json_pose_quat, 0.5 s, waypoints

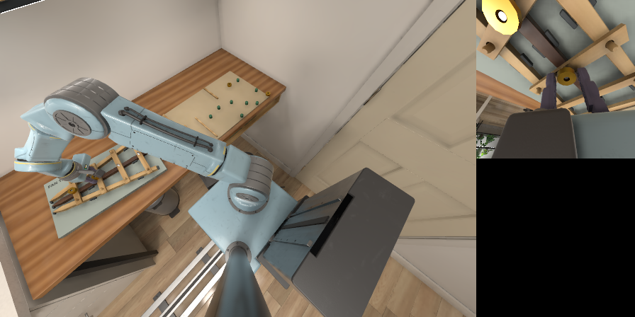R 541 397 935, 0 0 -100, 81 -58 0, 31. Base. Camera -17 140 1546, 30 -32 -90, -72 -69 0
{"arm": {"position": [0.541, 0.397, 0.935], "rotation": [0.001, -0.890, -0.456, -0.002], "gripper": 0.031}, "base": [0.000, 0.000, 0.000]}

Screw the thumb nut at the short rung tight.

{"arm": {"position": [0.540, 0.380, 0.934], "rotation": [0.002, -0.526, -0.850, -0.001]}}
